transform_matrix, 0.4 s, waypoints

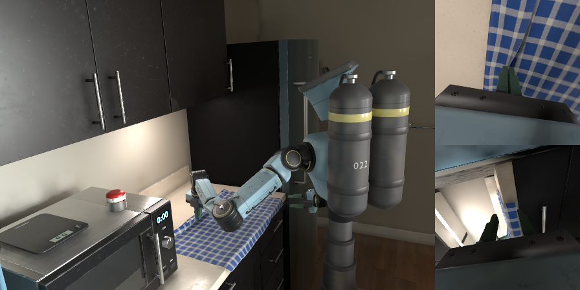R 326 56 912, 70 69 -16, -11 -13 -99, 40. L 306 558 942, 19 4 -98, -70 -69 -17, 2. Camera -1141 861 1678, 93 -27 -26, -30 -95 -7
right matrix: 0.702 -0.106 0.704 0.326 -0.712 -0.126 0.691 0.056 0.016 -0.986 -0.164 0.912; gripper: 0.040
left matrix: 0.685 -0.703 0.193 0.306 -0.721 -0.691 0.042 0.558 0.104 -0.168 -0.980 0.942; gripper: 0.002

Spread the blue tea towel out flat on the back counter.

left matrix: 0.674 -0.695 0.252 0.342 -0.728 -0.683 0.062 0.591 0.128 -0.225 -0.966 0.994; gripper: 0.000
